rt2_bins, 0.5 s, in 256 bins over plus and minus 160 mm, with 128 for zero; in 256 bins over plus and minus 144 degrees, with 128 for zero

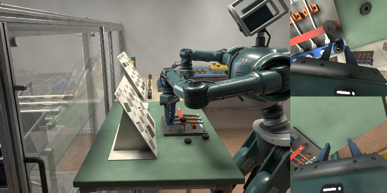R 301 -399 135, 0 -1 -100, -42 -91 1, 56. L 426 -4 81, 0 1 -100, 54 84 1, 39. Base. Camera 505 1224 493, 3 -97 -24, -100 -2 -4

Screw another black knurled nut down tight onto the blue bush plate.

0 128 128 128 128 128 128 124 128 128 128 128 128 183 164 128 128 128
